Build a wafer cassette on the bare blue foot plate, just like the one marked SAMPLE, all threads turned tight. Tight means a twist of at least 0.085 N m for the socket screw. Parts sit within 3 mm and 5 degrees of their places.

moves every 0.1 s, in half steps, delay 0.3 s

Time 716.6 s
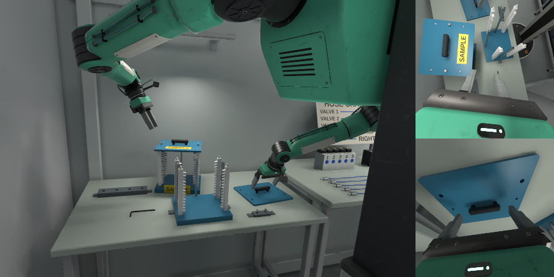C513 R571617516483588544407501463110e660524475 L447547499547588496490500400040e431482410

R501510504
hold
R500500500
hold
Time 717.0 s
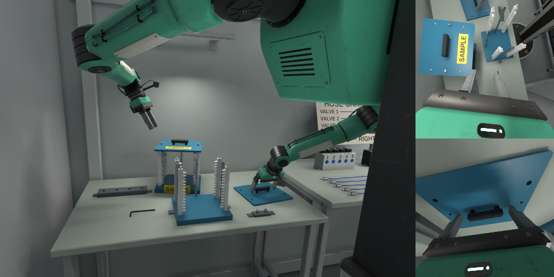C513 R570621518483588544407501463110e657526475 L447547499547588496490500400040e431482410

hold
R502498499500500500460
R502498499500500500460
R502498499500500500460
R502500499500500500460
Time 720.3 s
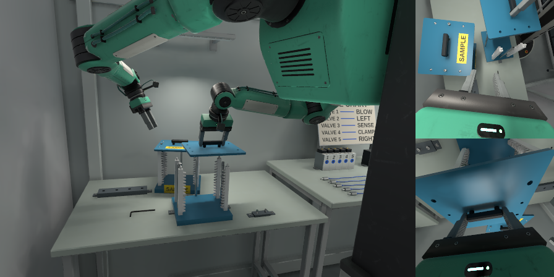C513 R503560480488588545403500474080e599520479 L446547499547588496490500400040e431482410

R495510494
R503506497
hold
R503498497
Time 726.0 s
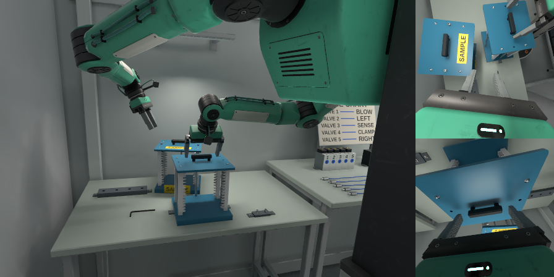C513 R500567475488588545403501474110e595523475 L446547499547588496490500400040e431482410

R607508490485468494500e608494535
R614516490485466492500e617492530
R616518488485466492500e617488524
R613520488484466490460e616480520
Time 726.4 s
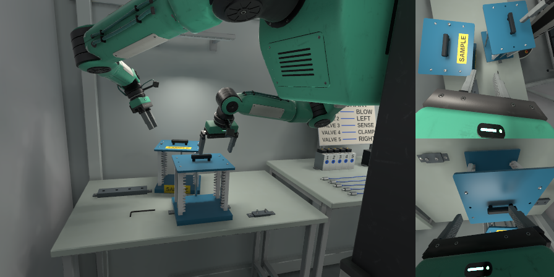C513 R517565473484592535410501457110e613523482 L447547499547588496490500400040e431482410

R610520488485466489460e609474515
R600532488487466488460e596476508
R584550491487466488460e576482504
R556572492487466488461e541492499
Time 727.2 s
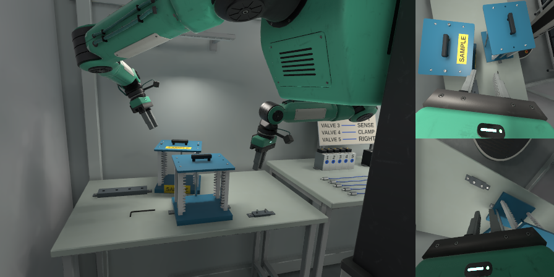C513 R553584469489599509441501419021e648517485 L447547499547588496490500400040e431482410

R505594496494476490500
R505572496496482493500e469514492
R502550499e478508495
R503530500500496500500
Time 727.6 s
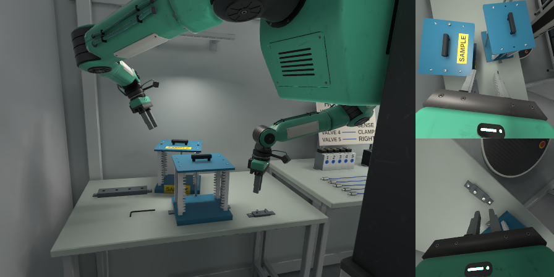C513 R554606468498600501460500408021e641522482 L446547499547588496490500400040e431482410

R502514499
R502502499500500500500
hold
hold
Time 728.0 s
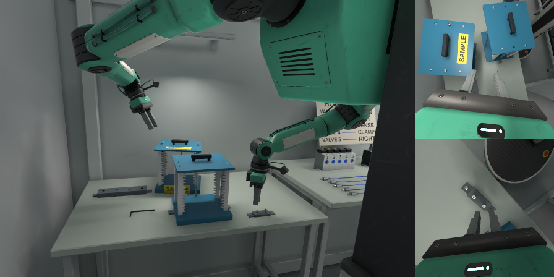C513 R554614468500600500465500406021e639524481 L446547499547588496490500400040e431482410

hold
R504504499
R506508498
R507514496502500499500
R509518498
R507520496502500499500
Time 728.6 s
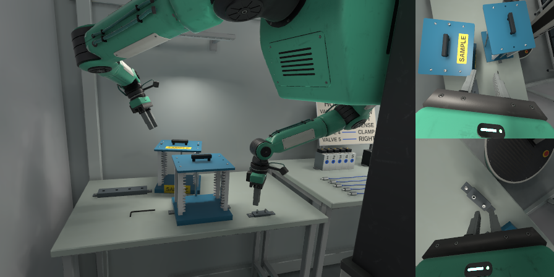C513 R554614468500600500465500406021e639524481 L446547499547588496490500400040e431482410

R507520496
R506518498
R503516500
R502510499
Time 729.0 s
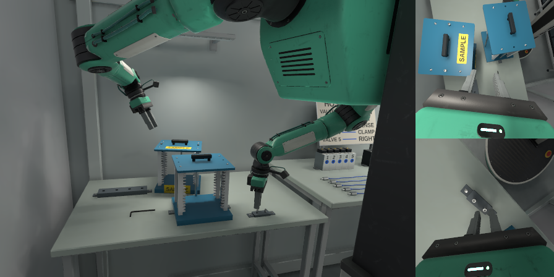C513 R555618468501600501465501406021e638526480 L447547499547588496490500400040e431482410

R502506499
hold
hold
R502498499500500500480
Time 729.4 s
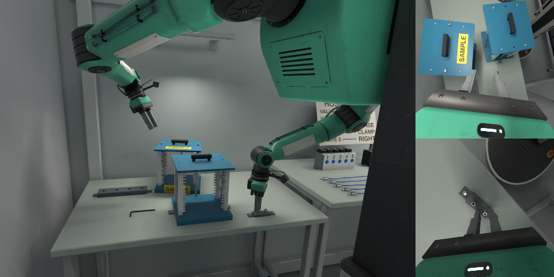C513 R556621468501600501465501407021e638527479 L447547499547588496490500400040e431482410

hold
hold
hold
hold
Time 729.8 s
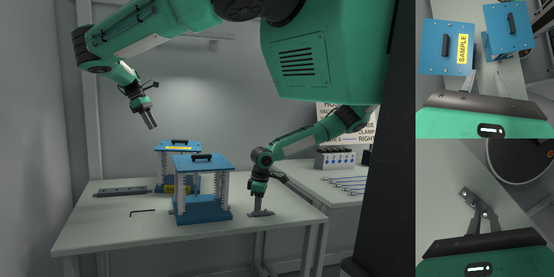C513 R555622468501600501465501407010e638527479 L447547499547588496490500400040e431482410

hold
hold
hold
R500500497
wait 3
R502494499
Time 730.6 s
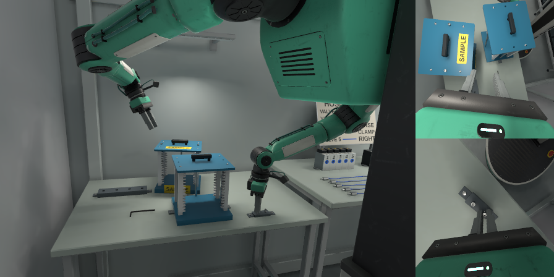C513 R555622468501600501465501407009e637527479 L447547499547588496490500400040e431482410

R502486499
R500470500500498500500
R496452498500496500500
R486432499500490500500
R479416500500486500500e487466532
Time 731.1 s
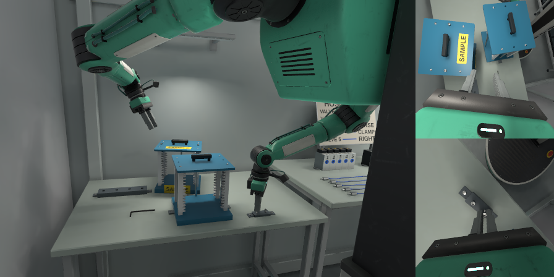C513 R555619468501600501465501406009e638526480 L447547499547588496490500400040e431482410

R470402499500480500500e477460538
R465396498500476500500e470458536
R462392498500474500500e464456535
R462392498500474500500
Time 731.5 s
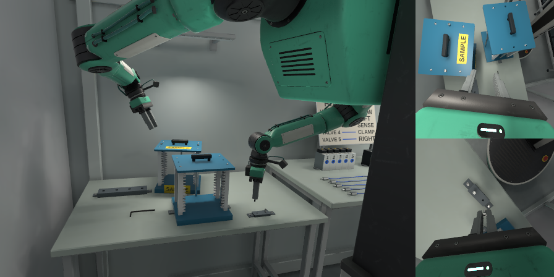C513 R551602468501600501474501403009e636520485 L447547499547588496490500400040e431482410

R459392498499474498500
R459392498499474498500
R459394498500474500500
R456398498500474500500
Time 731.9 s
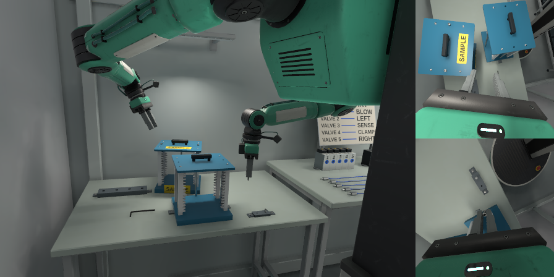C513 R542580468501600501493501400009e629510492 L447547499547588496490500400040e431482410

R446414498500474500500e437452519
R431434498500474500500
R413460500500474500500
R399480499500474500500
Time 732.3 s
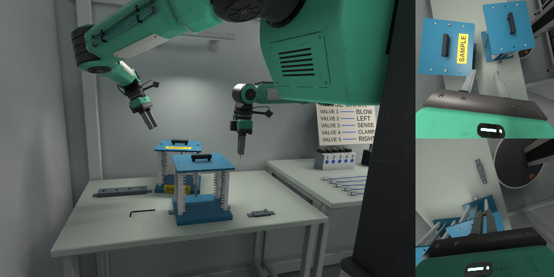C513 R532560468501600501512501401009e618501497 L447547499547588496490500400040e431482410

R389492499501474502500
R389496499500474503500
R389502499500474503500
R392506500501474502500
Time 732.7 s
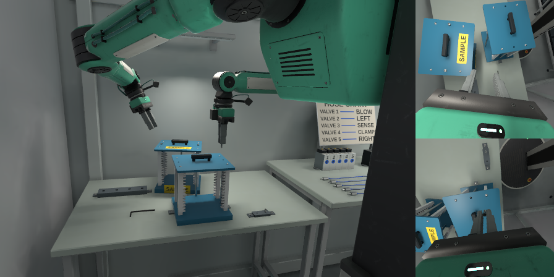C513 R511554468502600501530500405009e598496495 L446547499547588496490500400040e431482410

R401520500503476503500e406486451
R413534500503478503500
R436544502501482502500
R459548501501486502500
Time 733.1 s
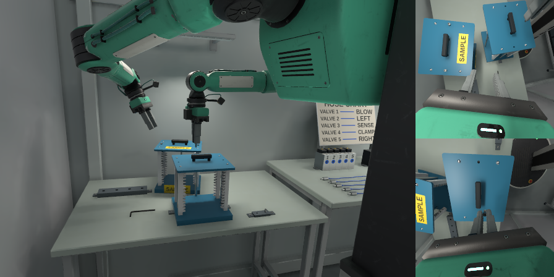C513 R488556469502600501548500412009e578493486 L446547499547588496490500400040e431482410

R480538501500492503500
R494526500500496503500
R503514500
R504506499
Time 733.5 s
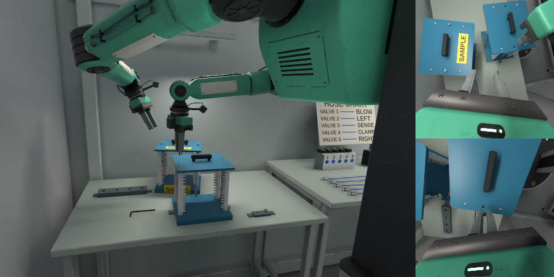C513 R477565469501600501557500418009e568495477 L446547499547588496490500400040e431482410

hold
hold
hold
hold
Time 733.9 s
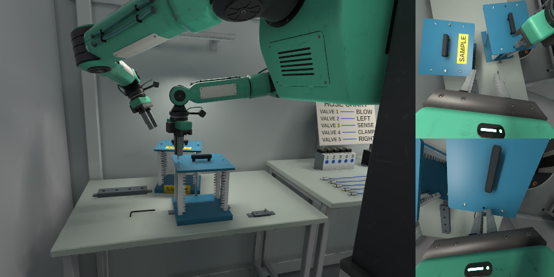C513 R477567469501600501557500418009e568496477 L447547499547588496490500400040e431481410

hold
hold
hold
R504496499
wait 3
R503500500
R504502502
R504506502
R505510503
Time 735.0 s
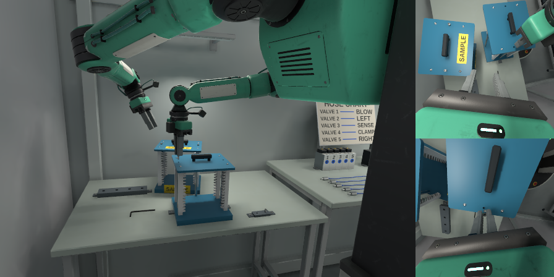C513 R477567469501600501557500418009e568496477 L446547499547588496490500400040e431482410

R504512502
R506512500
R504510499
R504510499
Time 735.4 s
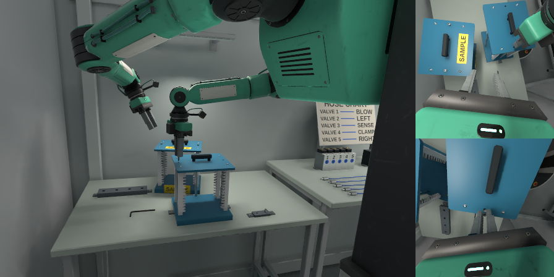C513 R477569470501600501557500418009e568497476 L446547499547588496490500400040e431482410

R503508497
R503506497
hold
R503500500
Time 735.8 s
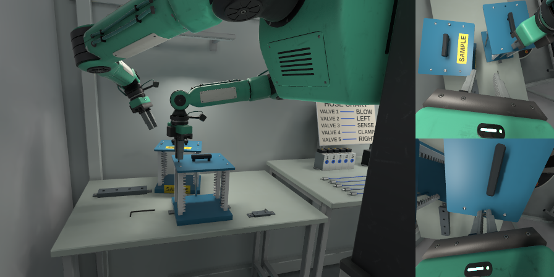C513 R478572470501600501557500418009e568498475 L446547499547588496490500400040e431481410

hold
hold
hold
R503498500500500500511
hold
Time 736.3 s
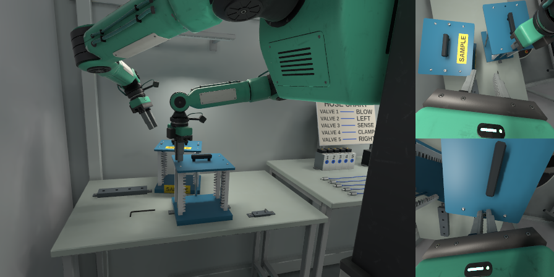C513 R477573470501600501557500418009e568499475 L446547499547588496490500400040e431482410

hold
hold
R506490498
R509478498
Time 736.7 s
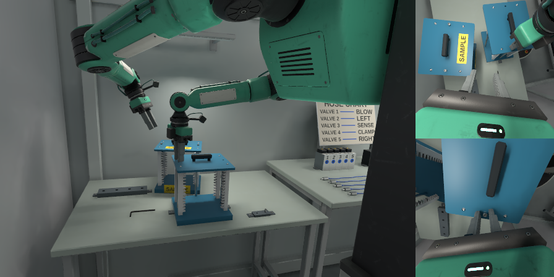C513 R477573470501600500557500418020e568499475 L446547499547588496490500400040e431482410

R517462499501496502500
R533446498500490500500
R555440500500484500500e544472549
R577444501500478500500
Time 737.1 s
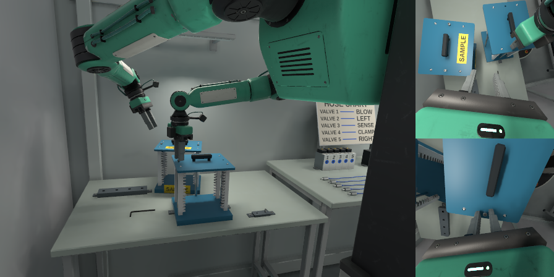C513 R478570470501600501558500418020e570497477 L446547499547588496490500400040e431481410

R595460501500476500500
R609478499500474500500
R618492500500474500500
R621498500499474498500
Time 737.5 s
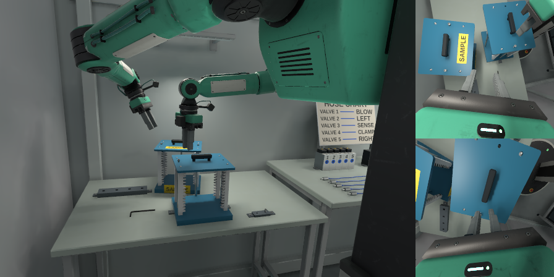C513 R490559470500600501567501426020e583493489 L446547499547588496490500400040e431482410

R618500500499474498500e599492537
R619500499499472498500e600488531
R613508501499472498500e597492522
R608524500500474500500e593500513
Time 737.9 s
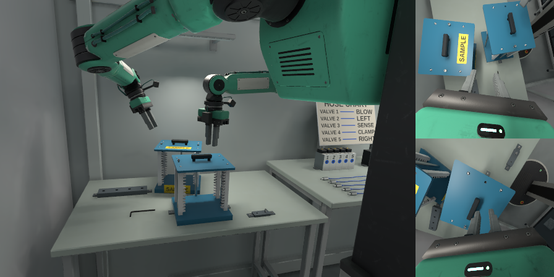C513 R514557470500600501580501440020e604492498 L447547499547588496490500400040e431482410

R591546499500474500500
R577568498500474500500
R565584500499474498500
R558596501499474498500
